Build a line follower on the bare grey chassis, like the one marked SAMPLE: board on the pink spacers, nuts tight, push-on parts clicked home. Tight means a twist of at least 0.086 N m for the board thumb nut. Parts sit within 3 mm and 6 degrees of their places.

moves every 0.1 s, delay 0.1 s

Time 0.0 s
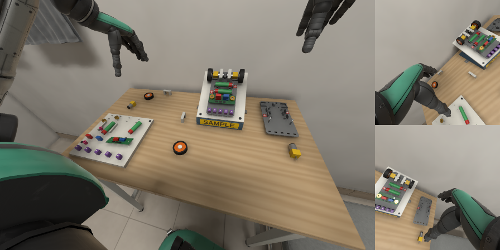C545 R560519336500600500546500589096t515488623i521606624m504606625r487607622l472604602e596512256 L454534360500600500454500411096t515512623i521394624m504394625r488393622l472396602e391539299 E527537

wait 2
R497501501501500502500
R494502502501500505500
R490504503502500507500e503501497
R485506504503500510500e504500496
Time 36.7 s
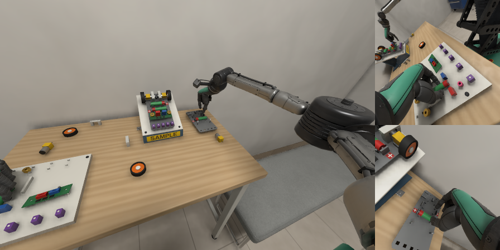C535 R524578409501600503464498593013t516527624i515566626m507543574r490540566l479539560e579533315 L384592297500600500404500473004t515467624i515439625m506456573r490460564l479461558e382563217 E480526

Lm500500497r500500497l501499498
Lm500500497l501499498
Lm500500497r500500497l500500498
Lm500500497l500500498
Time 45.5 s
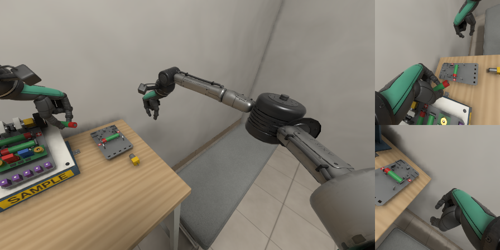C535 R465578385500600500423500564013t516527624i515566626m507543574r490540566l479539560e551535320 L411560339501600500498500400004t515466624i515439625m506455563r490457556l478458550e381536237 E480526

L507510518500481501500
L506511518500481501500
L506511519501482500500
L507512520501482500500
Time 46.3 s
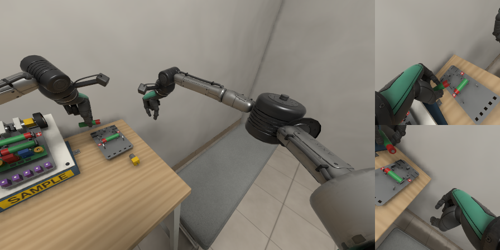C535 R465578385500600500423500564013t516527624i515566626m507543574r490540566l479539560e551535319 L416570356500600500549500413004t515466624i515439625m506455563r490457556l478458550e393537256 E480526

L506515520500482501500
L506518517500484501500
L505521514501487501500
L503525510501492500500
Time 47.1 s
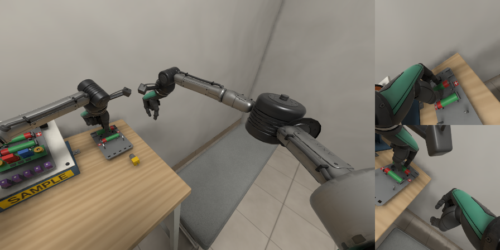C535 R465578385500600500423500564013t516527624i515566626m507543574r490540566l479539560e551535319 L419586367500600500573500431004t515466624i515439625m506455563r490457556l478458550e408542268 E480526

hold
L501499500
hold
L501500500
L502502499500499500500
L502505498500498500500
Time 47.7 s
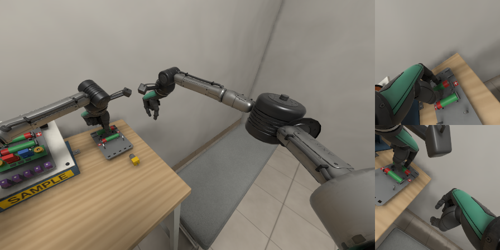C535 R465578385500600500423500564013t516527624i515566626m507543574r490540566l479539560e551535319 L419587367500600500573500431004t515466624i515439625m506455563r490457556l478458550e408542268 E480526

L501506499
L500507499
L500507500
L500507500
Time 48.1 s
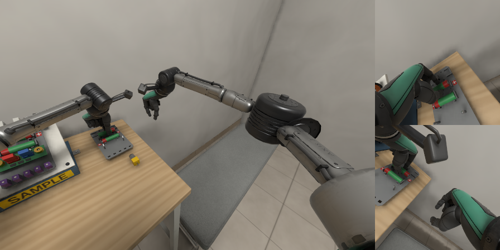C535 R465578385500600500423500564013t516527624i515566626m507543574r490540566l479539560e551535320 L420589367500600500574500433004t515466624i515439625m506455563r490457556l478458550e408543269 E480526

L501506500
L500505499
Lt503483494
hold
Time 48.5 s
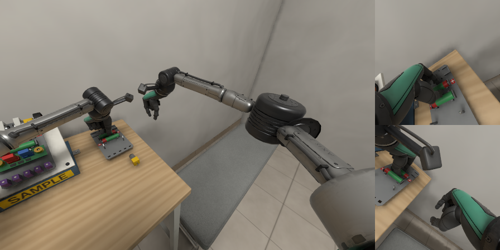C535 R465578385500600500423500564013t516527624i515566626m507543574r490540566l479539560e551535320 L420592367500600500574500432004t514466624i515439625m506455563r490457556l478458550e408544269 E480526

hold
R499499489500493500500i500501500 L499500501t502486496i502514496
R497499478500485500500 L499499501t501494498i501506498
R497499473500481500500 L499490501t500501500i500499500
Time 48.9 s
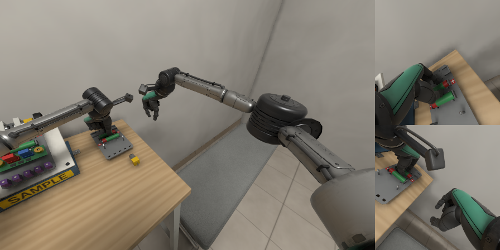C535 R465578382500600500419500559013t516527624i515566626m507543574r490540566l479539560e552535320 L420592367500600500574500432004t515466624i515439625m506455563r490457556l478458550e409544269 E480526

R497499474500481500500t500499500i500501500 L499480500t500501500e499488501
R496499474500482500500 L500470500t500501500i500498500
R496499474500482500500 L501467500t500502500i500498500
R497499474499482500500 L501475500t500503500i500497500
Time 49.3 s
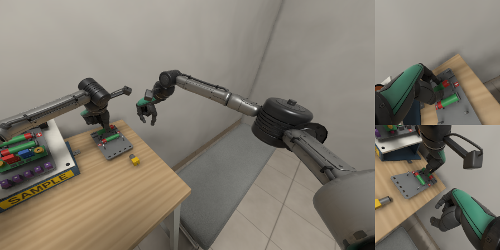C535 R463578371500600501406500535014t515526624i515567626m507543574r490540566l479539560e556537319 L419583367500600500574500433007t515468624i515437625m506455563r490457556l478458550e408541269 E480526

R497499476499481500500t500499500i500501500 L500486500t500504500i500498500m500500503r500501502l500501501
R497500478499481500500 Lm500501506r500502506l501502505
R497499478500482500500i500502500e500501500 Lm500503506r500502504l500502504
R497500478500482500500t500499500 Lm500501506r500503504l501501506
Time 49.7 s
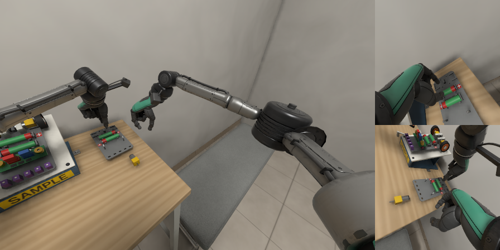C535 R462578362500600500400500509016t515525624i515568626m507544574r490540566l479539560e557539319 L420578367500600500574500432012t515472624i516434625m506456567r490459560l478460553e408538269 E480526

R498499479500482500500 L500499499m500499504r500502503
R497499480499481500500 Li499500500m500499504r500501503l501500504
R498499482499481500500t500499500 Lr500500502l500500502
R498500483500482500500 Lr500500502
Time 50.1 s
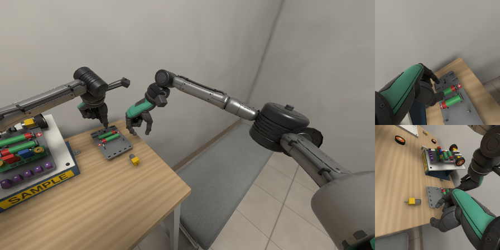C535 R460577354500600501401500485017t515525624i516569626m507543574r490540566l479539560e555540319 L419578367500600500574500432012t515472624i515434625m506456572r490461563l479461558e408538269 E480526

R498499483500482500500t500498500i500501500 Lm500500501
R498500481500482500500 Lr500499501
R498501479500482500500 Lr500499501
R497502479499482500500e491500500
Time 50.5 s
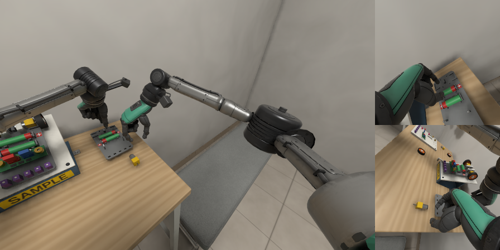C535 R460577347500600501409500459019t515523624i516570626m507543574r490540566l479539560e552542319 L419578367500600500574500432012t515472624i515434625m506456574r490461565l479461559e408538269 E480526

R497503481499482500500t500499500i500501500
R498505483500483500500
R498509485500485500500
R499516489500491500500
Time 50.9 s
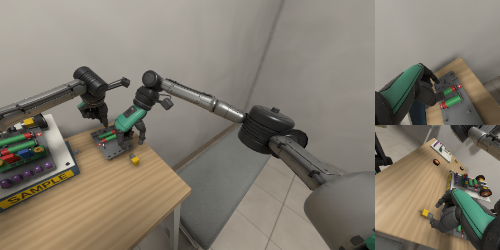C535 R459579337499600501424500435020t515522624i516571626m507543574r490540566l479539560e549542319 L420578367500600500574500432012t515472624i515434625m506456574r490460566l479461559e408538269 E480526

R499521492
R500515495
R500505498
hold
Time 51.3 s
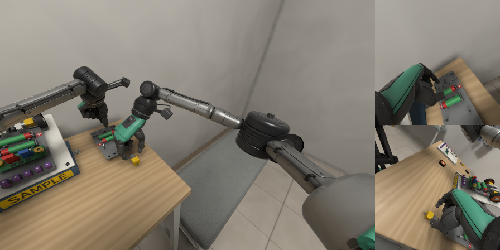C535 R458586335499600501428500431020t515522624i516571626m507543574r490540566l479539560e548546318 L420578367500600500574500432012t515472624i515434625m506456574r490460566l479461559e408538269 E480526

hold
R501509501
R501518502499499499500
R501521502
R500516501500500500500
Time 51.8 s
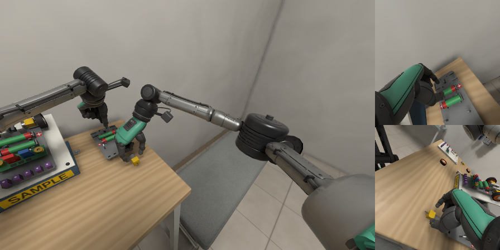C535 R458590335500600500428500431020t515522624i516571626m507544574r490540566l479539560e547548318 L419578367500600500574500432012t515472624i515434625m506456574r490460566l479461559e408538269 E480526

R500509500
hold
hold
Rt500503500i499496499
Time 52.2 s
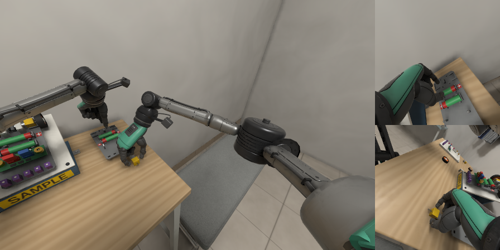C535 R458594335500600500428500431020t515522624i516571626m507544574r490540566l479539560e547550318 L420578367500600500574500432012t515472624i515434625m506456574r490460566l479461559e408538269 E480526

Rt500505500i499494499
Ri500494500
Rt500504500
Rt500504500i501496500
Rt500504500i500495500
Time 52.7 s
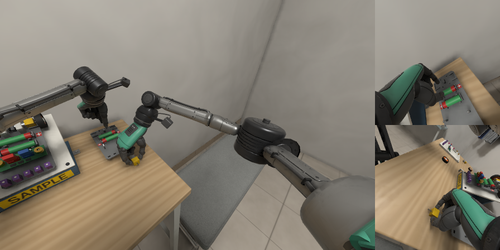C535 R458594335500600500428500431012t515527624i515565626m507543574r490540566l479539560e547550318 L420578367500600500574500432012t515472624i515434625m506456574r490460566l479461559e408538269 E480526

Rt500504500i500495500
Rt500503499i500496499l500500499
Rt501509497i502490496m500500498r500500498l500500498
Rt501516495i502485494m500500497r500500497l500500497
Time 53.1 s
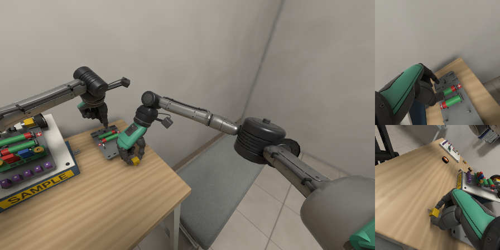C535 R458594335500600500428500431009t515529625i515563626m507543574r490540566l479539560e547550318 L420578367500600500574500432012t515472624i515434625m506456574r490460566l479461559e408538269 E480526

Rt501517495i502485495m500500497r500500497
Rt501517495i502485495m500500497r500500497l501500497
Rm500500497r500500497
Rm500500497r500500497l501501498
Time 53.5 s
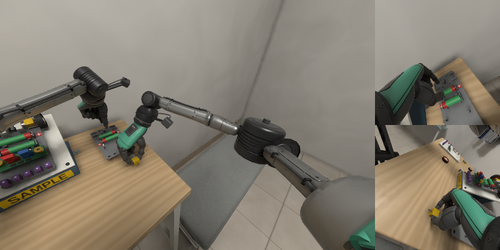C535 R458594335500600500428500431008t515530624i515562625m507544571r490540563l479540557e547550318 L420578367500600500574500432012t515472624i515434625m506456574r490460566l479461559e408538269 E480526

Rm500500497r500500497l500500498
R500498500 L500497500
R500490500m500500497r500501497l500500498e501492502 L500486500
R500479500 L500472500
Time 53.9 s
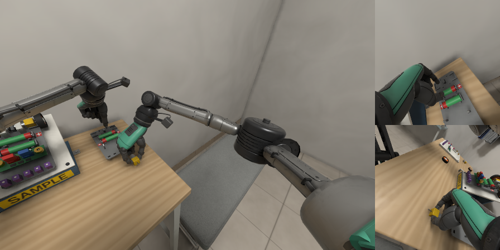C535 R458593335500600500428500431008t515530624i515562625m507544567r491540559l479540554e547550318 L420577367500600500574500432012t515472624i515434625m506456574r490460566l479461559e408538269 E480526

R501469500m500500497l500501498 L500459500
R501463499 L501452500e506475503
R500466499m500501498r499501499l500501499 L501448499
R500473499 L500447499
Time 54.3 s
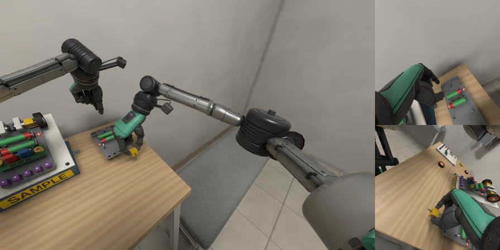C535 R458580335499600500428500431008t515530624i515562625m507544564r491541557l479541552e547544319 L420560367500600500574500432012t515472624i515434625m506456574r490460566l479461559e410531270 E480526

R500485500 L500449500
Rt502516495r500502499 L500450500
L501456500
L501465500
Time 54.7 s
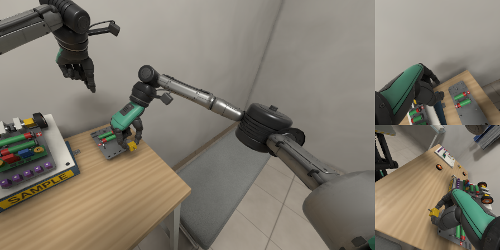C535 R458575335500600500428500431008t515530624i515562625m507545563r490542556l478541551e547541319 L419541367500600500574500432012t515472624i515434625m506456574r490460566l479461559e415520272 E480526

L500480499
hold
hold
L500500500
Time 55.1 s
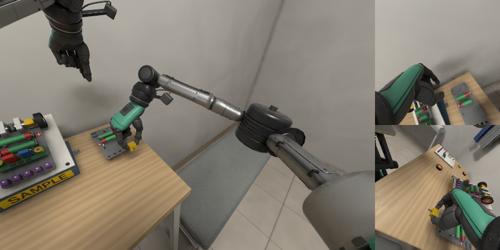C535 R458575335500600500428500431008t515530624i515562625m507545563r490543556l478541551e546541319 L420531367500600500574500432012t515472624i515434625m506456574r490460566l479461559e419515273 E480526

hold
hold
L501499500
R501499500 L501499501
hold
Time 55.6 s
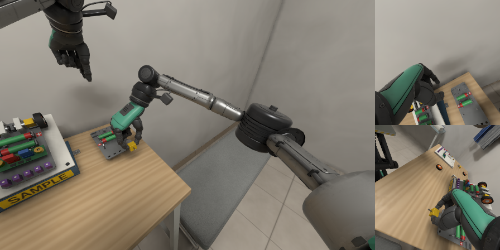C535 R458575335500600500428500431008t515530624i515562625m507545563r490543556l478541551e546541319 L420531367500600500574500432012t515472624i515434625m506456574r490460566l479461559e419515273 E480526

L501500500
hold
hold
R501500500
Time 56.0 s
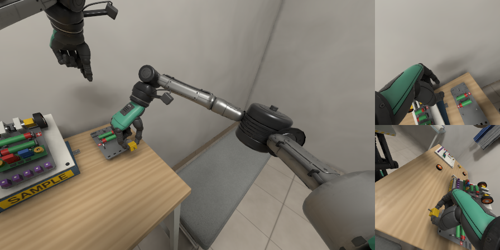C535 R459575336500600500428500431008t515530624i515562625m507545563r490543556l478541551e547541319 L420531367500600500574500432012t515472624i515434625m506456574r490460566l479461559e419515273 E480526

R502500500 B500500501
R503499501500501500500 B500501502
R505499501 B501502503
R506500501 B501503505
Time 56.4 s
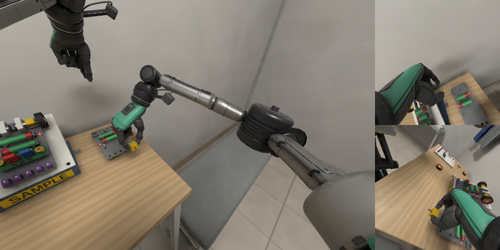C535 R459575336499600500427500431008t515530624i515562625m507545563r490543556l478541551e547541319 L420531367500600500574500432012t515472624i515434625m506456574r490460566l479461559e419515273 E480526

R507500502500501500500 B501503506
R509500503 B500503507
R512499503500502500500 B501504508
R514499502 B501505509
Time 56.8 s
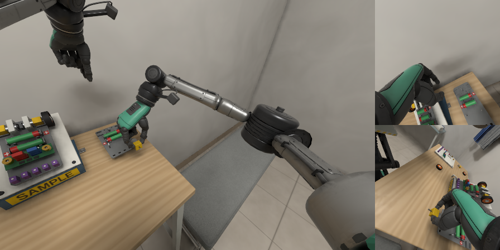C535 R463575337499600500427500432008t515530624i515562625m507545563r490543556l478541551e551542319 L420532367500600500574500432012t515472624i515434625m506456574r490460566l479461559e420515273 E480526

R514499503500502499500 B501505510
R515500504500503499500e517498499 B501506511
R518499504500503500500e518497499 B502507512
R519499504500503500500 B502507513
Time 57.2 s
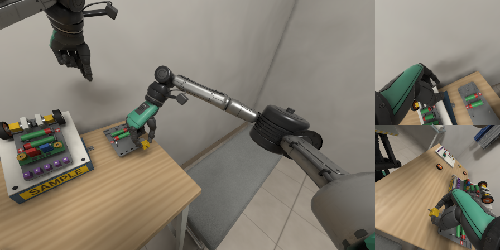C535 R469575338500600500424500434008t515530624i515562625m507545563r490543556l478541551e556542319 L420532367500600500574500432012t515472624i515434625m506456574r490460566l479461559e419515273 E480526

R520500504500502500500 B501507515
R522500504500503500500 B501508516
R524499504500503500500 B502508516
R524499503499503500500 B502509517
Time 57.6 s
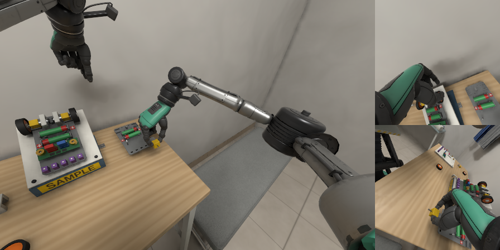C535 R478575340500600500421500438008t515530624i515562625m507545563r490543556l478541551e566542318 L420532367500600500574500432012t515472624i515434625m506456574r490460566l479461559e420515273 E480526

R526500504499504500500 B502510518
R527500504500504499500 B502510519
R527499503500504499500 B503510520
R529499503500504500500e526497491 B502510520
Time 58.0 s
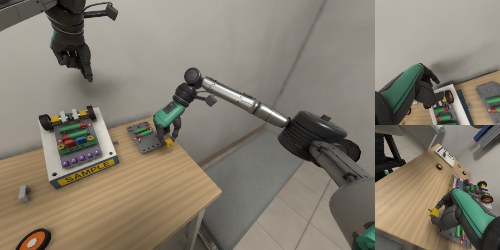C535 R488576342500600500418500442008t515530624i515562625m507545563r490543556l478541551e575543316 L420532367500600500574500432012t515472624i515434625m506456574r490460566l479461559e419515273 E480526

R531499503500504500500e527496490 B502511521
R532499502500504500500e526497489 B502511522
R532499501499504500500 B503512522
R533500502499505500500 B503512523
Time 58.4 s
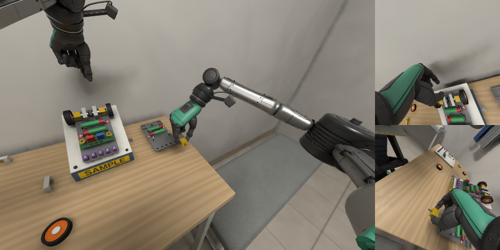C535 R502575343499600500415500448008t515530624i515562625m507545563r490543556l478541551e587542311 L420531367500600500574500432012t515472624i515434625m506456574r490460566l479461559e420515274 E480526

R534500502500505499500 B503512524
R534499500500505499500 B502512524
R535499499500505500500 B502513524
R536499498500505500500 B503513525
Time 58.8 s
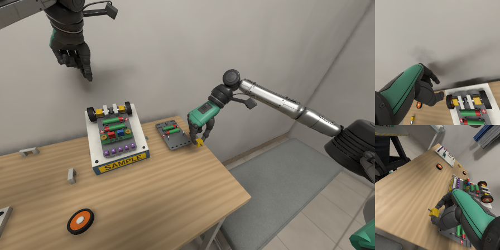C535 R517575343500600500411500454008t515530624i515562625m507545563r490543556l478541551e598541304 L420531367500600500574500432012t515472624i515434625m506456574r490460566l479461559e421515273 E480526

R536500498500505500500 B503513525
R536500499499505500500 B503513525
R537500498499505499500 B503513526
R537499496500505499500 B503513526
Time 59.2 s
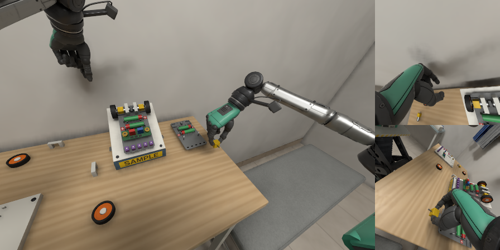C535 R532575343499600500408499461008t515530624i515562625m507545563r490543556l478541551e608540295 L420531367500600500574500432012t515472624i515434625m506456574r490460566l479461559e421515274 E480526

R537499495500505500500 B503514526
R537499494500505500500 B503514526
R536499494500505500500 B502513526
R537500493500505500500 B502513526
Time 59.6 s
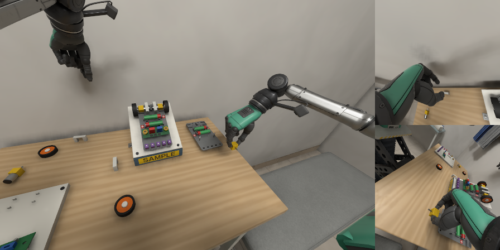C535 R548575341500600500405500468008t515530624i515562625m507545563r490543556l478541551e616536284 L420531367500600500574500432012t515472624i515434625m506456574r490460566l479461559e421515274 E480526

R538500493499505500500 B503513525
R536499492499505499500 B503513525
R535500492500505499500 B503513525
R535500491500505500500 B503513525
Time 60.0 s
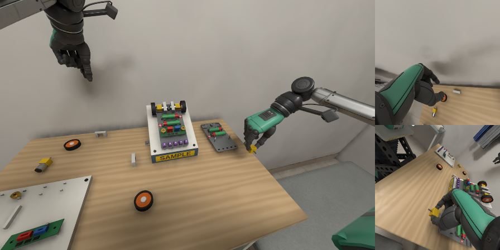C535 R561575338500600500403500474008t515530624i515562625m507545563r490543556l478541551e621532274 L420531367500600500574500432012t515472624i515434625m506456574r490460566l479461559e419515273 E480526

R534499490500505500500 B503513525
R534499490500505500500e506494477 B502513525
R533499489500504500500 B502513524
R532499489500504500500 B503512523
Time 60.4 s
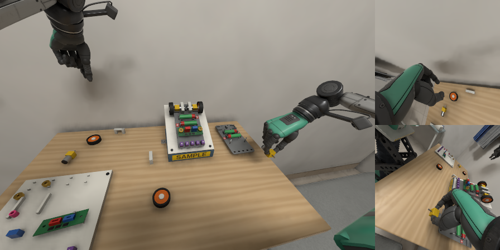C535 R578575334499600501402499482008t515530624i515562625m507545563r490543556l478541551e625528262 L420532367500600500574500432012t515472624i515434625m506456574r490460566l479461559e421515274 E480526

R531500489499504499500 B503512523
R530500490499505499500 B503512523
R529500488499505500500 B502511522
R528499487500504500500 B502511521
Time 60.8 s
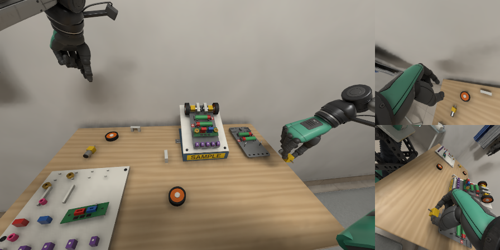C535 R589575329500600500401500488008t515530624i515562625m507545563r490543556l478541551e625525255 L420532367500600500574500432012t515472624i515434625m506456574r490460566l479461559e419515273 E480526

R528499488500504500500 B502511520
R526499488500504499500 B502510520
R524499489500504499500 B502509519
R523500489500503500500 B502509518
